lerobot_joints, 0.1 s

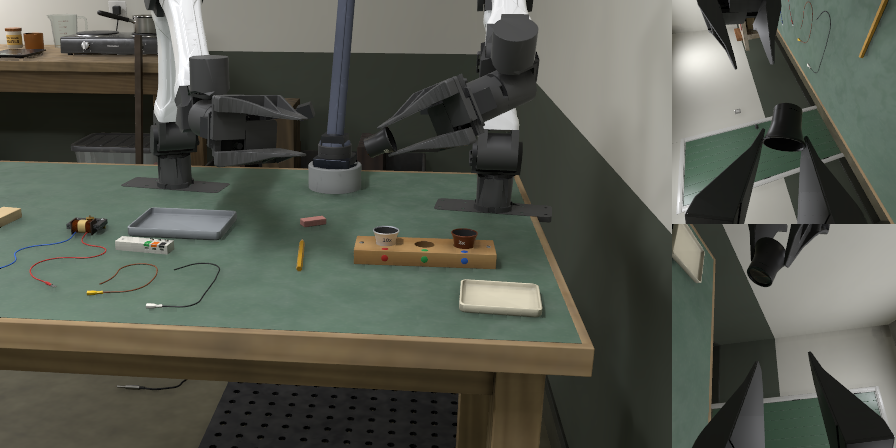R joints 36 13 136 -60 76 86, 407 53 185, 65 76 2, -8 4 100, 46. L joints -6 -14 136 -3 38 48, 389 177 185, 62 -73 -29, 7 42 -90, 36. Camera 1456 371 417, -92 -23 -31, -25 97 0
{"right_j1.pos": 35.9, "right_j2.pos": 13.3, "right_j3.pos": 135.5, "right_j4.pos": -60.2, "right_j5.pos": 76.4, "right_j6.pos": 85.6, "right_grip.pos": 61, "left_j1.pos": -5.6, "left_j2.pos": -14.4, "left_j3.pos": 135.9, "left_j4.pos": -3.2, "left_j5.pos": 38.1, "left_j6.pos": 47.9, "left_grip.pos": 49}

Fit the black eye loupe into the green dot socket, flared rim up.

{"right_j1.pos": 33.1, "right_j2.pos": 7.2, "right_j3.pos": 136.3, "right_j4.pos": -49.8, "right_j5.pos": 72.3, "right_j6.pos": 77.8, "right_grip.pos": 61, "left_j1.pos": -5.2, "left_j2.pos": -16.3, "left_j3.pos": 133.7, "left_j4.pos": 7.0, "left_j5.pos": 42.1, "left_j6.pos": 36.6, "left_grip.pos": 35}
